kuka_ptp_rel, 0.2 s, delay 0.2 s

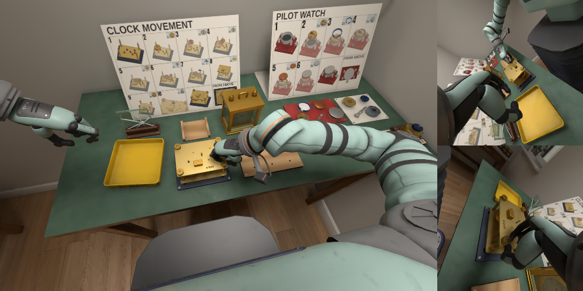R joints 40 53 -48 142 73 -85 52, 322 -84 82, 0 0 -100, 55 84 0, 2, tips 13 28 90, 16 46 91, 5 38 53. L joints 63 90 -49 124 145 -73 -26, 364 217 212, 0 0 -100, 0 100 0, 13, tips 14 -22 91, 14 -57 92, 6 -36 62. Torso joints 271. Base. Head -12 53. Camera 115 -16 533, 50 -12 -86, -21 -98 2

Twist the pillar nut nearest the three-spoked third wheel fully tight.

R: PTP_REL {A1 1.44, A2 0.60, A3 0.44, A4 0.97, A5 1.76, A6 -0.88, A7 1.51}
R: GRIP(0.0)
R: SET_thumb({thumb_x -4.0, thumb_y -14.9, thumb_z 8.0})
R: SET_index({index_x -2.2, index_y 13.1, index_z 8.1})
L: PTP_REL {A1 1.23, A2 -3.02, A3 -0.96, A4 -5.88, A5 -1.29, A6 -1.40, A7 1.55}
L: GRIP(9.7)
L: SET_thumb({thumb_x 0.0, thumb_y -0.1, thumb_z 0.0})
L: SET_index({index_x 0.0, index_y -0.7, index_z 0.0})
L: SET_middle({middle_x -1.0, middle_y 0.1, middle_z 0.6})
